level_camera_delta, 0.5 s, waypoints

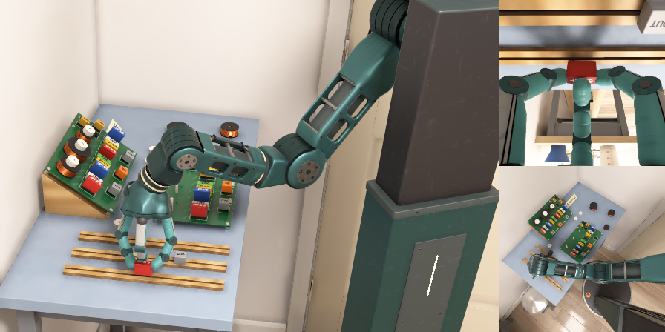R -138 901 1106, -3 93 -37, 83 -19 -53, 24, tips 0 -26 152, 21 12 151, 10 -6 135. Base. Camera 949, 4 52 85, 100 -7 0

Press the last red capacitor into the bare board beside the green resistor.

R500494500500500500482t500516493i482489492m486508509 B500500500
